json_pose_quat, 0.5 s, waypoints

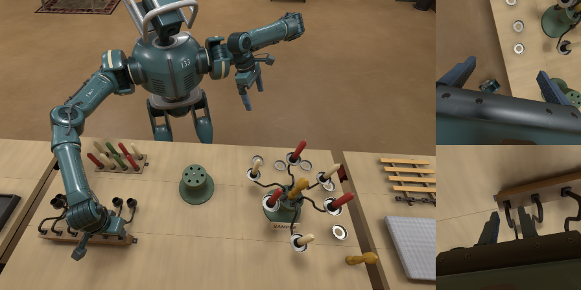R 633 -302 105, 4 -1 -100, -32 -95 -1, 34. L 328 287 311, 30 30 -91, 72 -69 1, 110. Base. Camera 851 -12 846, -54 16 -83, 27 96 1
{"right": {"position": [0.633, -0.302, 0.105], "rotation": [0.000, -0.986, 0.164, -0.018], "gripper": 0.034}, "left": {"position": [0.328, 0.287, 0.311], "rotation": [0.080, -0.898, -0.384, -0.200], "gripper": 0.110}, "base": [0.000, 0.000, 0.000]}

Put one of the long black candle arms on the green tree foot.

{"right": {"position": [0.634, -0.301, 0.086], "rotation": [-0.001, -0.987, 0.162, -0.019], "gripper": 0.000}}
